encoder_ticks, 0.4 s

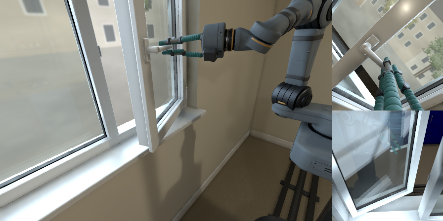R joints -2 -67 -4 116 -123 58 10, 579 349 1424, 92 38 -4, 2 5 100, 27. Torso joints 823. Base. Camera 161 769 1459, 65 -62 -44, -72 -70 -6
2020,1289,2004,3368,652,2708,2161,27,823,0,0,2048

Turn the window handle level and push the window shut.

1939,1434,2188,3139,676,2778,2087,1,824,0,0,2048
